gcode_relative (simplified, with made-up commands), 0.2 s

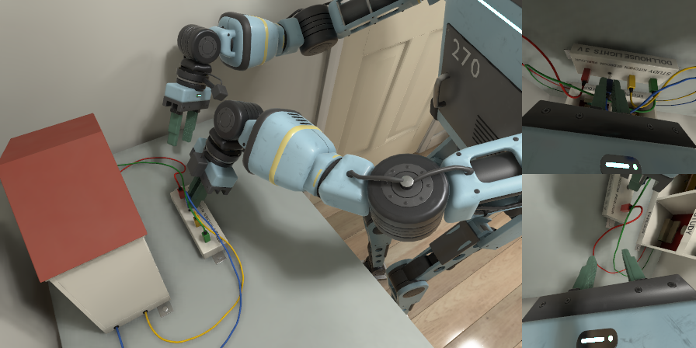R 669 -131 94, 32 41 -85, 52 68 52, 46. L 652 21 59, 51 14 -85, -26 97 0, 11. Base. Camera 599 469 651, -13 -64 -76, -98 17 2

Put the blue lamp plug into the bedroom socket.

T2 G91 G1 X0.1 Y0.0 Z-5.2 A0.0 B0.0 C0.0 S0.0
